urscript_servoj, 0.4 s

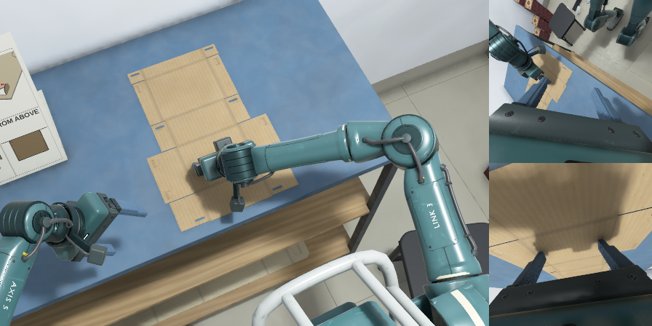R joints 104 13 -117 87 -107 60 -97, 581 -34 17, 51 -1 -86, 1 100 -1, 100. L joints 132 59 -123 101 -40 70 -134, 439 204 189, 0 -58 -82, -25 79 -56, 83. Torso joints 264. Base. Camera 2 177 1262, 40 -18 -90, -40 -92 1
servoj([1.8146, 0.2273, -2.0449, 1.5147, -1.8731, 1.0470, -1.6903]) # right
rq_move(24) # right
servoj([2.3094, 1.0290, -2.1503, 1.7672, -0.6899, 1.2271, -2.3412]) # left
rq_move(62) # left
set_torso([0.264])
set_base([0.000, 0.000, 0.0000])

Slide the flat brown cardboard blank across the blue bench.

servoj([1.8479, 0.1831, -2.0525, 1.6754, -1.9093, 1.1031, -1.5107]) # right
rq_move(23) # right
servoj([2.1413, 1.2223, -2.1463, 1.9025, -0.5979, 0.9911, -2.4269]) # left
rq_move(78) # left
